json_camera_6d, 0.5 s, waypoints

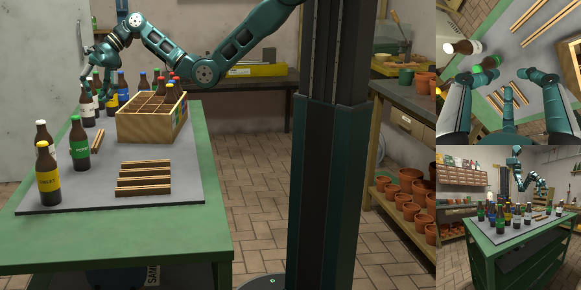R -365 -152 1364, -24 94 22, 86 10 50, 36, tips 0 -27 152, 23 13 152, -22 13 153. Base. Camera 1422, -1 -93 -36
{"arm": {"position": [-0.365, -0.152, 1.364], "rotation": [-0.446, -0.314, 0.838, 0.861, 0.104, 0.497], "gripper": 0.036, "thumb": [0.000, -0.027, 0.152], "index": [0.023, 0.013, 0.152], "middle": [-0.022, 0.013, 0.153]}, "base": [0.000, 0.000, 0.000]}

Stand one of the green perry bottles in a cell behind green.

{"arm": {"position": [-0.419, -0.113, 1.289], "rotation": [-0.573, -0.283, 0.769, 0.789, 0.064, 0.611], "gripper": 0.036, "thumb": [0.000, -0.027, 0.152], "index": [0.023, 0.013, 0.152], "middle": [-0.022, 0.013, 0.152]}, "base": [0.000, 0.000, 0.000]}
